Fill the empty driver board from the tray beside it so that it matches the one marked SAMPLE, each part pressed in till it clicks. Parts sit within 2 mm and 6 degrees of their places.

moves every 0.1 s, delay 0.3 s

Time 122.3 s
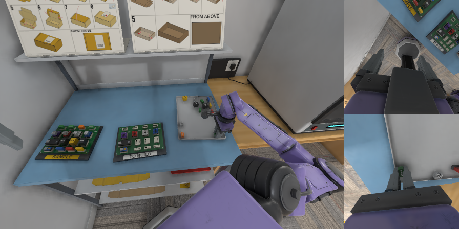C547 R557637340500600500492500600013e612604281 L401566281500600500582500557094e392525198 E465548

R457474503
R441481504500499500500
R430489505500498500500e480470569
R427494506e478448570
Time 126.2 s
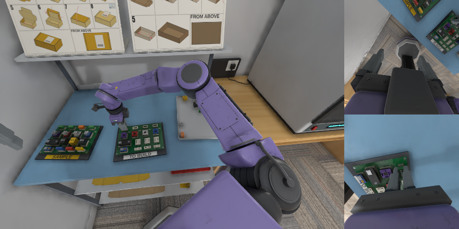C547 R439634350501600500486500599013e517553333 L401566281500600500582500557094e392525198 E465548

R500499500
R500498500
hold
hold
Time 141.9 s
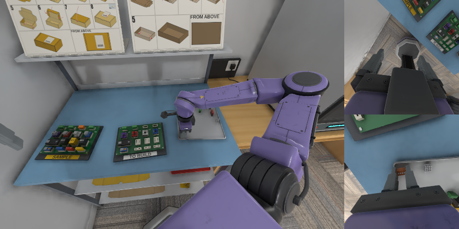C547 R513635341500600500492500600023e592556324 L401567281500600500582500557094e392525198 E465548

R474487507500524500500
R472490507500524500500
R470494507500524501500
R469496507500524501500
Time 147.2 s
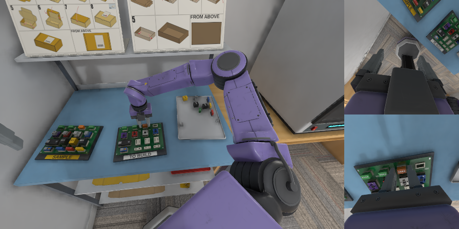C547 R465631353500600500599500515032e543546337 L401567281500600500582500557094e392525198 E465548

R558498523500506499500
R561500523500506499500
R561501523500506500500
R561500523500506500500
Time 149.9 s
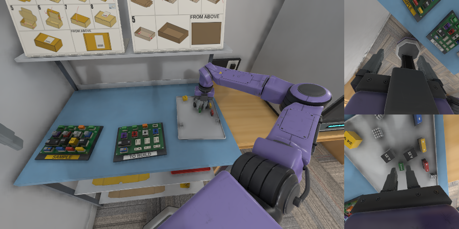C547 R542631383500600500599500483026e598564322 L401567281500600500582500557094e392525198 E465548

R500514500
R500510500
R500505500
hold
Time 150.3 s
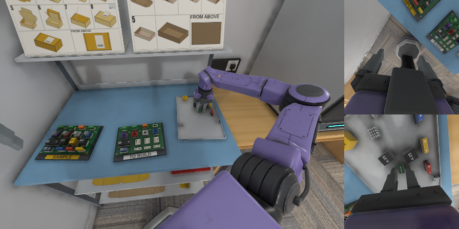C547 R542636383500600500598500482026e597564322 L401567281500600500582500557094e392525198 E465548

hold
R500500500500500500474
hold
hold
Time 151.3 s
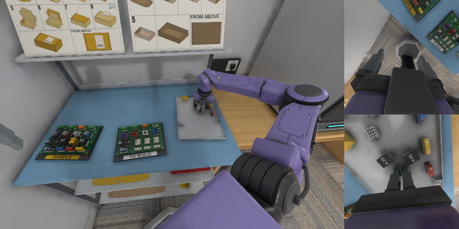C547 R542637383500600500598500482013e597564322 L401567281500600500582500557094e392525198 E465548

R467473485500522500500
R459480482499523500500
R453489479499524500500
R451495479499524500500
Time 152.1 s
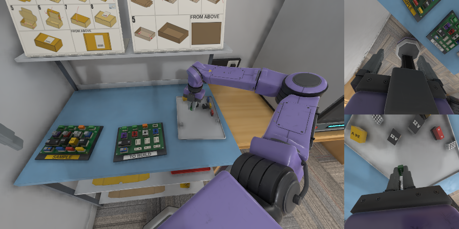C547 R524626375501600500583499444013e589555327 L401567281500600500582500557094e392525198 E465548

R449500478500524501500
R449500478500524501500
R449500478500523501500
R449500477500524501500
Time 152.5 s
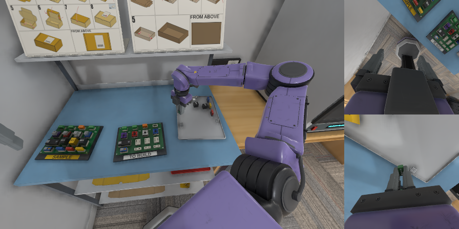C547 R506626367501600500562499422013e578550332 L401567281500600500582500557094e392525198 E465548

R449502478500524501500
R451505478500524501500
R458511482500523501500
R467515486500521501500
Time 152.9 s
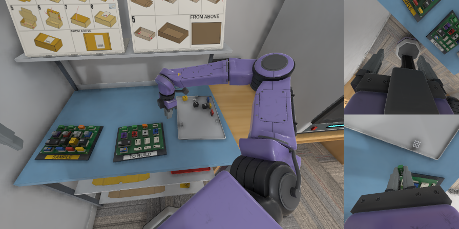C547 R492626361501600500543500410013e565547335 L401567281500600500582500557094e392525198 E465548

R480515491500515501500
R489511496
R496506499
R499503500500501500500
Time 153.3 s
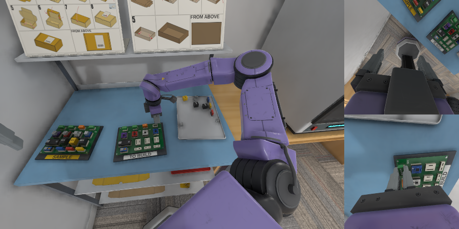C547 R479630356501600500519500402013e555548338 L401567281500600500582500557094e392525198 E465548

hold
hold
hold
hold
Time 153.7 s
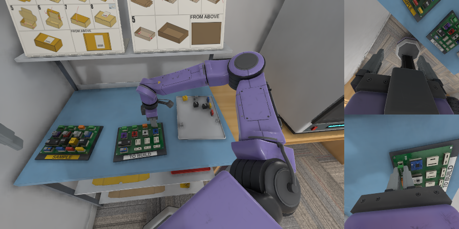C547 R477632355500600500515500401013e554548338 L401567281500600500582500557094e392525198 E465548

hold
R501501500
R501503501
R501505501
R501507501
R500512500
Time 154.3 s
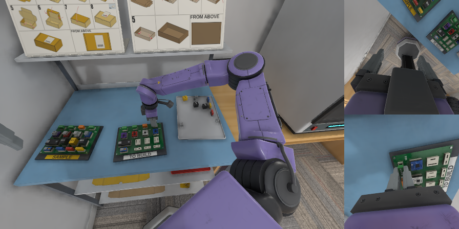C547 R477632355500600500515500401013e554549338 L401567281500600500582500557094e392525198 E465548

R500516499
R500515500
R501511500
R501505500
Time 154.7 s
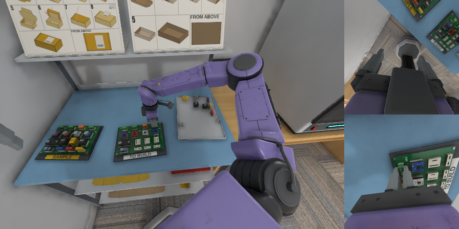C547 R477635355500600500515500401013e553550339 L401567281500600500582500557094e392525199 E465548

R501499500
R501498500
hold
hold
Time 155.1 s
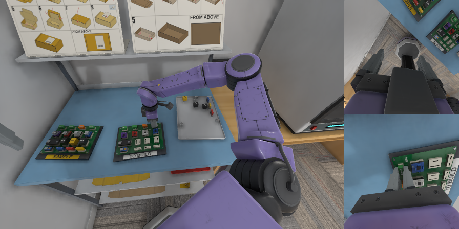C547 R477635355501600500515500401013e553550339 L401567281500600500582500557094e392525199 E465548

hold
hold
R500498500500500500510
R500498500500500500509
R500498500
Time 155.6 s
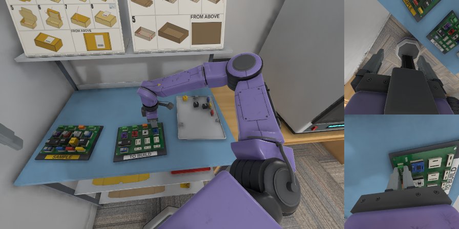C547 R477635355501600500515500401013e554550338 L401567281500600500582500557094e392525198 E465548

hold
R500499500
R500493500
R502486500
R507479503500497500500
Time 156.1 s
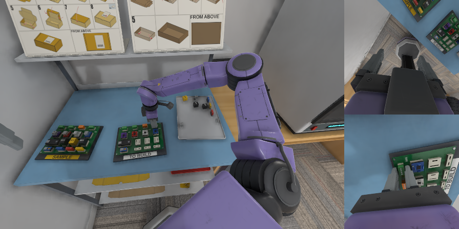C547 R477634355501600500515500401022e553549338 L401567281500600500582500557094e392525198 E465548

R514476509500493500500
R528482518500486500500
R541490527500481500500
R551497533500478500500
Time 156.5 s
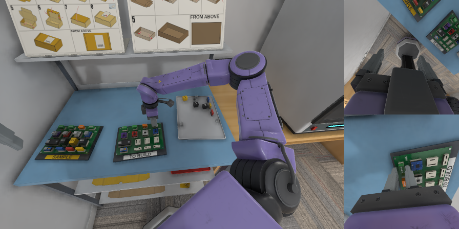C547 R479629356500600500517500401022e556547337 L401567281500600500582500557094e392525198 E465548

R556500536500476500500
R556501536500475500500
R557501536500475499500
R556501536500475499500
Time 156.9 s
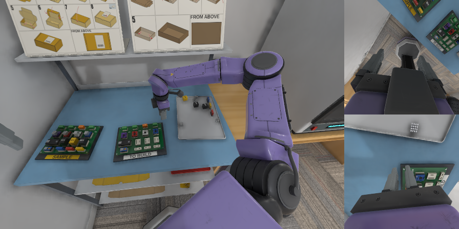C547 R493626365500600500538500408022e568548335 L401567281500600500582500557094e392525198 E465548

R557501536500476499500
R557501536500476499500
R557502536500476499500
R557501537501475500500
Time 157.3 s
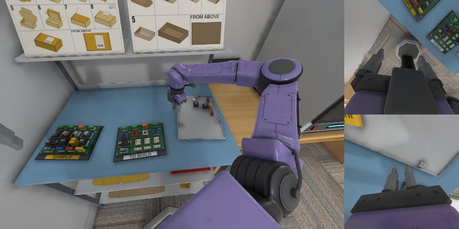C547 R511626377500600500562500422022e579551332 L401567281500600500582500557094e392525198 E465548

R557501537501475500500
R557501537503475500500
R556501536505476499500
R548501531507479499500
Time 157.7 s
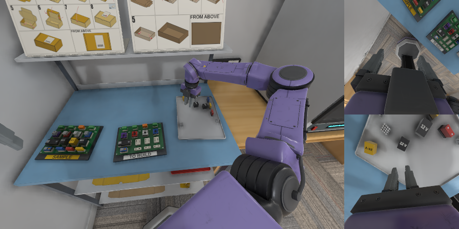C547 R531627389499600500583500444022e586555329 L401567281500600500582500557094e392525198 E465548

R539501525508483499500
R532502520508486499500
R529502519508487499500
R531504520508484498500
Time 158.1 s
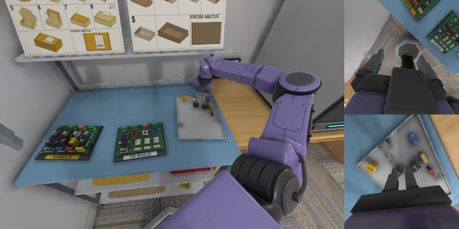C547 R545627398499600506593503463022e591558326 L401567281500600500582500557094e392525198 E465548

R531506520507481498500
R525508516505478497500
R516509510502478497500
R508507505500483497500
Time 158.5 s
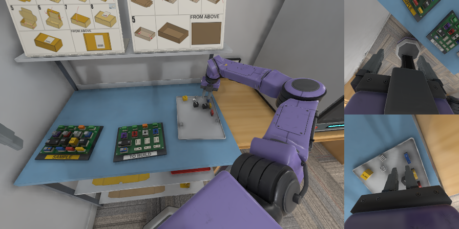C547 R556629405499599514598504482022e595562324 L401567281500600500582500557094e392525198 E465548

hold
hold
hold
hold
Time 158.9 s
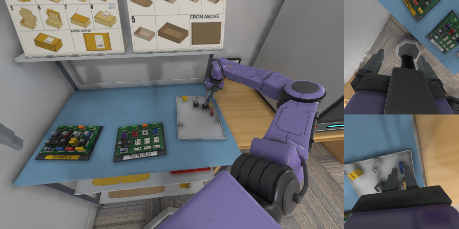C547 R559631407499599515600501500022e595563324 L401567281500600500582500557094e392525198 E465548

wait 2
R499501500499500500500
R499503500498500500500
R499506500495500499500
R500509501493500499500
R500511501490500499500
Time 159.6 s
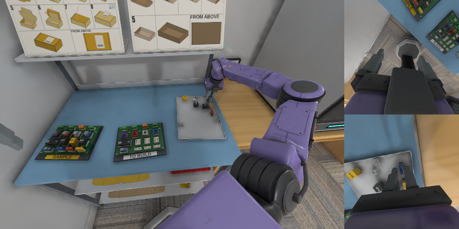C547 R559631407499599514600501500022e594562324 L401567281500600500582500557094e392525198 E465548

R499512500489500499500
R499510500
R499508500495500500500
R500504500
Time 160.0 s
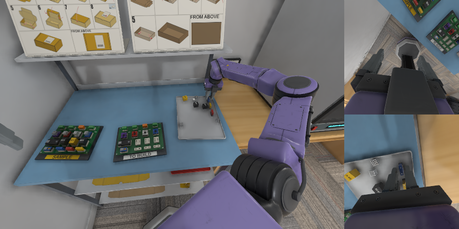C547 R559634407500600506600500500022e588560329 L401567281500600500582500557094e392525198 E465548

hold
hold
R500500500500500500478
hold
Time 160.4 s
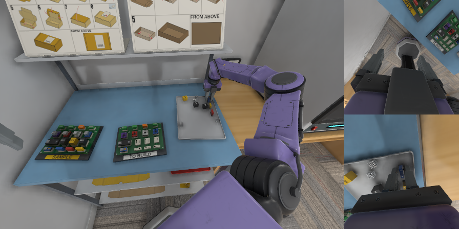C547 R559636407500600500600500500022e585560331 L401567281500600500582500557094e392525198 E465548

hold
hold
R500499500501499500500
R500493500505496500500
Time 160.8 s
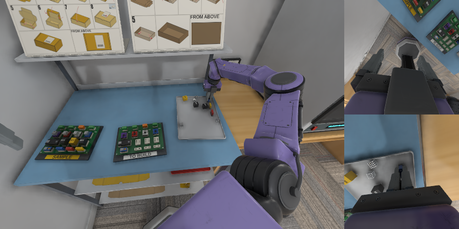C547 R559636407500600500600500500008e585560331 L401567281500600500582500557094e392525198 E465548

R499486498510493500500
R491476492512487500500
R483471485510482500500
R476475479504481499500
R473483476497483498500
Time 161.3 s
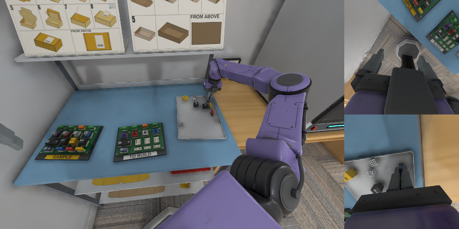C547 R558633407500600508600500507008e591560327 L401567281500600500582500557094e392525198 E465548

R472490475492486498500
R470494474490486498500
R463496467491484499500
R454498459493480499500
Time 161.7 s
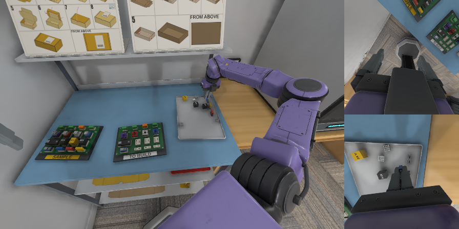C547 R550626400499600509597498526008e594560324 L401567281500600500582500557094e392525198 E465548

R447499452496477499500
R444499450498475500500
R443500449499475500500
R443500449499475500500
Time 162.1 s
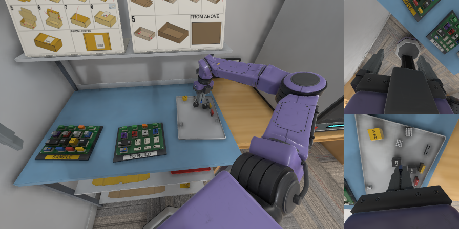C547 R537625388500600501589499545008e591556325 L401567281500600500582500557094e392525198 E465548

R442500449499475500500
R442500449499475501500
R442500448499475501500
R442500448500475501500
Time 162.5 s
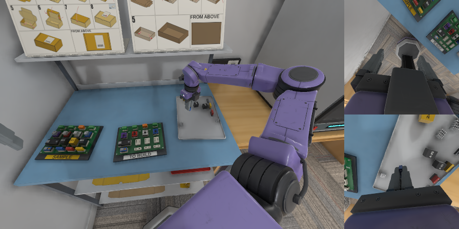C547 R519625373501600501573499568008e586552327 L401567281500600500582500557094e392525198 E465548

R442500449500475501500
R442500449500475501500
R442500449499475501500
R442500448499475501500
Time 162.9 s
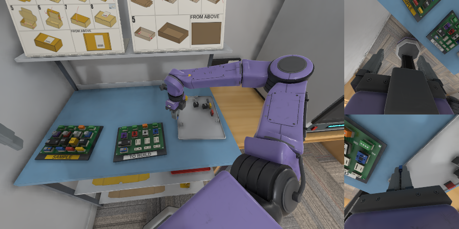C547 R500625356501600501552499585008e576546331 L401567281500600500582500557094e392525198 E465548

R442500448499475501500
R442500448499475501500
R444502450499475501500
R447505453499476501500
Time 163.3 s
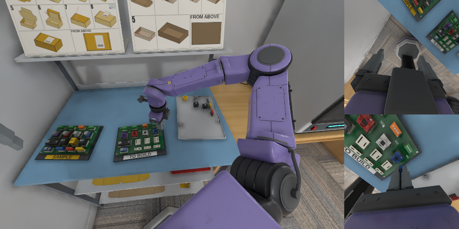C547 R480625338501600501524499597008e560542334 L401567281500600500582500557094e392525198 E465548

R457511462500476501500
R468516472500478501500
R481515484500484501500e476504499
R490511493e487503499
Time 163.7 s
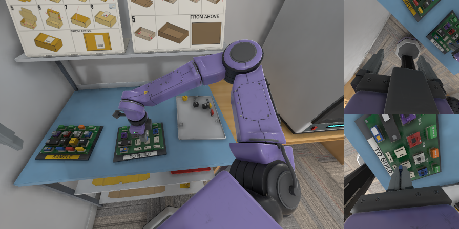C547 R465627326501600500500500600008e542540335 L401567281500600500582500557094e392525198 E465548

R496506498e495501499
hold
hold
R500500500
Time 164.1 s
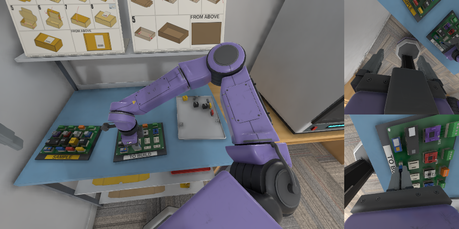C547 R460631322501600500486500599008e536541334 L401566281500600500582500557094e392525198 E465548

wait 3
R501501500499499500500
R502503501
R502505501499499501500
R501507501
R500511500
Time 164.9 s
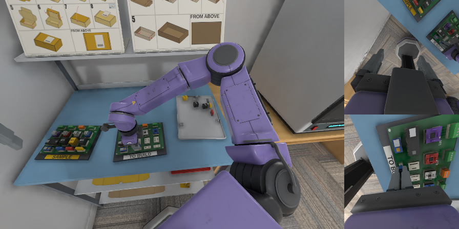C547 R460631322500600500486500599008e536542334 L401566281500600500582500557094e392525198 E465548

R500516500
R500516500
R500513500
R501505500
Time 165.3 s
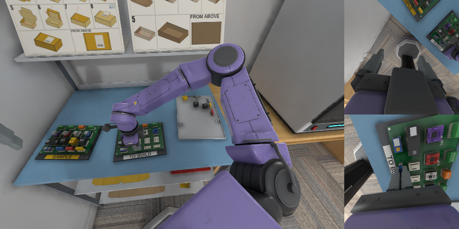C547 R461633322499600500485500599008e536543335 L401566281500600500582500557094e392525199 E465548

R501500500
R501499500
hold
hold
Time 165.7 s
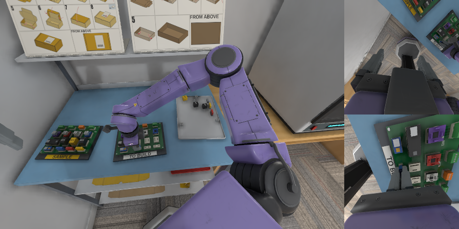C547 R460634322499600500485500599008e535543336 L401566281500600500582500557094e392525199 E465548

hold
hold
R500499500500500500510
R500499500500500500509
hold
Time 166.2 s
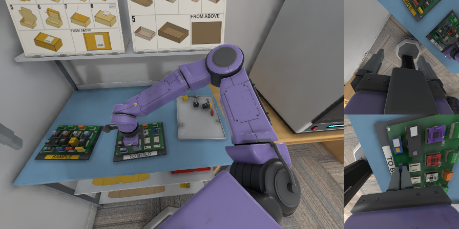C547 R461634322500600500485500599008e536543335 L401566281500600500582500557094e392525198 E465548

hold
R500499500
R500493500
R501486500
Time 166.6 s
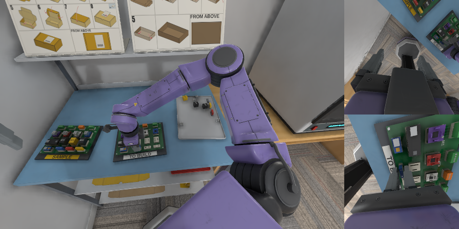C547 R461633322500600500485500599017e536543335 L401566281500600500582500557094e392525198 E465548

R504476502500502500500
R510471506500505500504
R524476515500511500500
R539487523500517499500
R551496529500522499500
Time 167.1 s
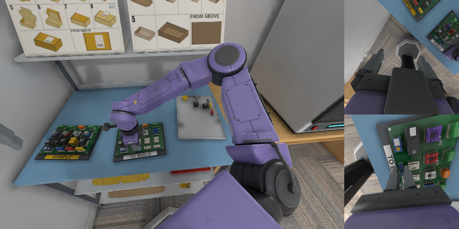C547 R462627322499600500487500599021e539540334 L401566281500600500582500557094e392525198 E465548

R556500532500524499500
R557501533500525500500
R557501533500525500500
R557501532500526499500
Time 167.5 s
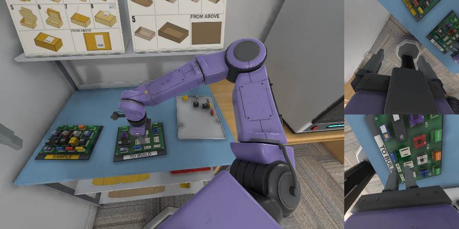C547 R473624329499600500504500600021e554539334 L401566281500600500582500557094e392525198 E465548

R557501533500526499500
R557501533500525499500
R557501533500525499500
R557501533500525499500
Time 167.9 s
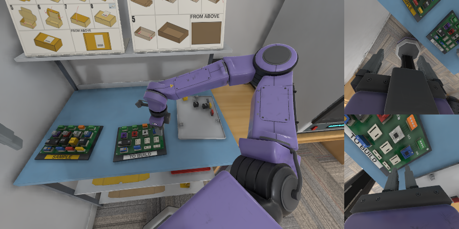C547 R491624339499600500532501595021e573544331 L401566281500600500582500557094e392525198 E465548

R557500533500525499500
R557501533501525499500e544545479
R557501533500525499500e538556480
R557502533500526498500e533560479
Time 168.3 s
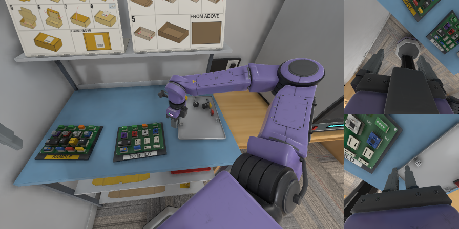C547 R509624350499600500556501583021e590553325 L401566281500600500582500557094e392525198 E465548

R558502533500526498500e524558480
R558502533500526498500e518549480
R558501533500526499500e513540481
R558503533500526499500
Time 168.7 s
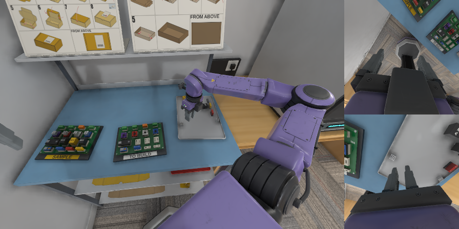C547 R529625362498600500579501561021e602571318 L401566281500600500582500557094e392525198 E465548

R558505533500526499500
R551510529500525498500
R542514524500525498500
R528515516500525498500
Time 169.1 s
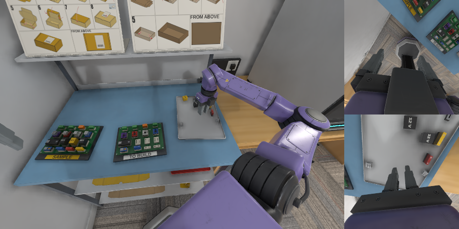C547 R547625372498600500593502537021e606583312 L401567281500600500582500557094e392525198 E465548

R516513509500524499500
R507509504500518499500
hold
hold
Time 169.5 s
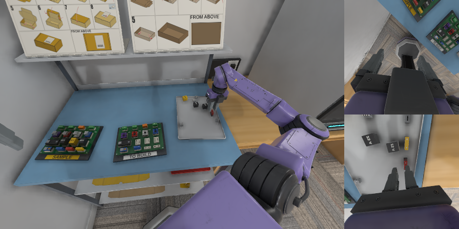C547 R558629378499600500599501513021e606587310 L401567281500600500582500557094e392525198 E465548

hold
hold
hold
hold
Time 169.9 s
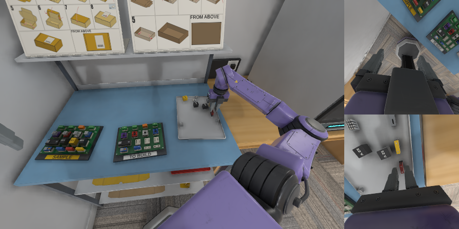C547 R559631378500600500600500501021e606587310 L401567281500600500582500557094e392525198 E465548

R500505500
R500510500501501500500
R500514500
R500514500
R500511500
R500508500
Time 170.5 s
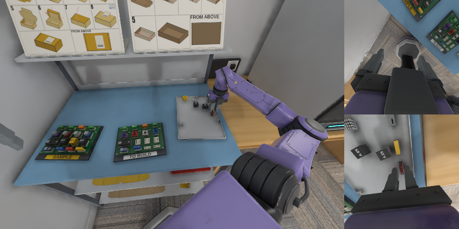C547 R559634378500600501600500500021e606588310 L401567281500600500582500557094e392525198 E465548

hold
hold
hold
R500500500500500500479
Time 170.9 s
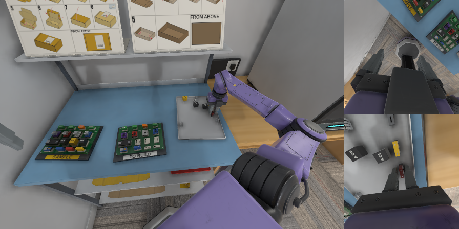C547 R559637378500600501600500500021e606589309 L401567281500600500582500557094e392525198 E465548

hold
hold
hold
R500499500
